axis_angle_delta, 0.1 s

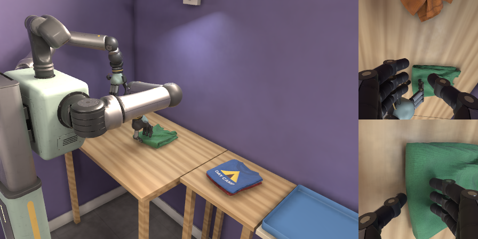R 543 7 41, 33 3 -94, 94 11 33, 35, tips 0 -27 145, 23 26 147, 0 26 147, -23 26 147. L 550 198 209, 0 -17 -99, 100 0 0, 29, tips 0 24 145, 23 -23 147, 0 -23 147, -23 -23 147. Base. Camera -371 -962 788, 71 56 -43, 64 -76 6

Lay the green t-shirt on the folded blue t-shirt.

right position: 0.0 0.0 -0.9; rotation: -0.26 0.86 0.44 1.2; gripper: 3.5; thumb: 0.0 0.0 0.0; index: 0.0 0.0 0.0; middle: 0.0 0.0 0.0; ring: 0.0 0.0 0.0
left position: 0.0 0.0 0.0; gripper: 2.9; thumb: 0.0 0.0 0.0; index: 0.0 0.0 0.0; middle: 0.0 0.0 0.0; ring: 0.0 0.0 0.0
base: 0.0 0.0 0.0
